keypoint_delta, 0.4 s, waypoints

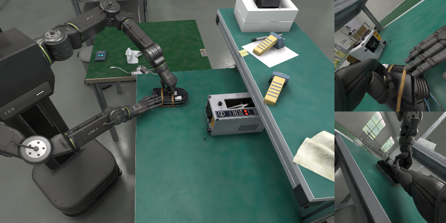R -104 792 663, 39 87 30, 69 -50 52, 24, tips 47 87 63, 22 120 82, 3 128 86, -15 122 82, -33 104 71. L -6 743 735, 0 100 -1, -76 1 65, 0, tips 14 -29 90, 16 -45 92, 6 -38 52, -9 -36 47, -18 -35 42. Camera 785, -1 77 64, 100 2 0

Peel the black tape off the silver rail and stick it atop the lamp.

R501502500500499501495505497t500500500i500497504m501499500r500500500l500500500 L500501500497499503504499497t500503500i500497500r500500500l500500500
